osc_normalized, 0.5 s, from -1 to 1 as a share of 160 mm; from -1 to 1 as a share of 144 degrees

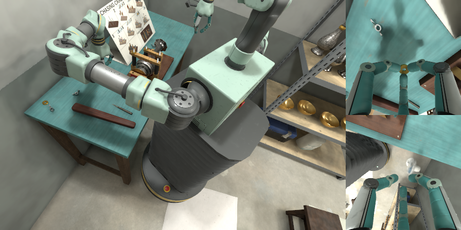R 383 -342 1030, 0 0 -100, 21 -98 0, 27, tips 0 -22 147, 18 11 147, -18 10 147. L 576 156 862, 1 0 -100, 9 -100 0, 18, tips 0 18 132, 13 -8 132, -15 -8 132. Base. Camera -83 478 1522, 27 -50 -83, -71 -68 18

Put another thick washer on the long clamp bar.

[-0.002, 0.003, 0.002, 0.000, 0.000, 0.000, 0.63, 0.000, 0.000, 0.000, 0.000, 0.000, 0.000, 0.000, 0.000, 0.000, -0.530, -0.182, 0.368, 0.000, 0.001, -0.126, 0.96, 0.000, -0.006, -0.001, -0.008, 0.009, -0.009, 0.004, 0.008, -0.002, 0.000, 0.000, 0.000]
